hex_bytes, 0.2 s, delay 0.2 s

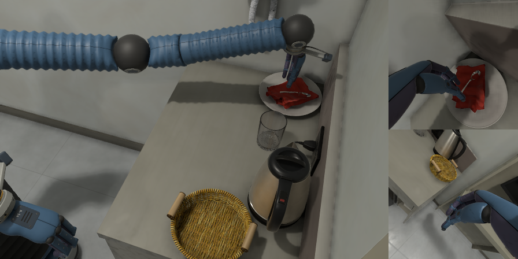R -302 711 288, -5 100 1, 98 5 -20, 20, tips 15 24 144, 23 59 142, 6 59 142, -11 60 137. L 312 769 846, -7 99 -15, -39 -16 -91, 24, tips 15 -22 144, 23 -61 142, 6 -61 142, -10 -62 138. Camera 1613, 0 77 64, 100 1 0

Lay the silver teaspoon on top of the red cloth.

7FF800800800800800D298008008008008008008008008008008008007318C67CB81F7E48EB9DF8008408008007C27F78007C68008007C6800
